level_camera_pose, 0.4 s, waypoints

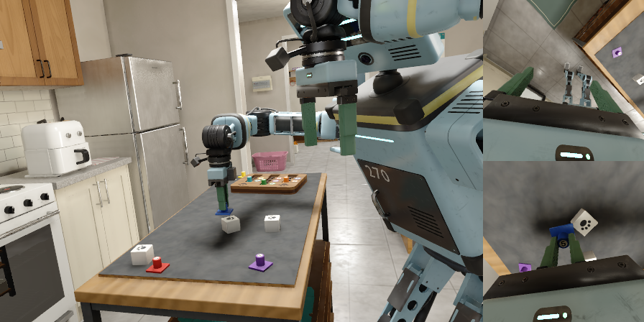R -85 322 1046, -1 100 0, 22 0 98, 21. L 129 88 566, 0 100 0, -26 0 97, 110. Base. Camera 1275, -2 18 98, 100 10 0
R479580511499600500522500598021 L532522391500600500474500597110 B500500500

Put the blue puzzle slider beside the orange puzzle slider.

R495580545498600501491499600015 L532522392
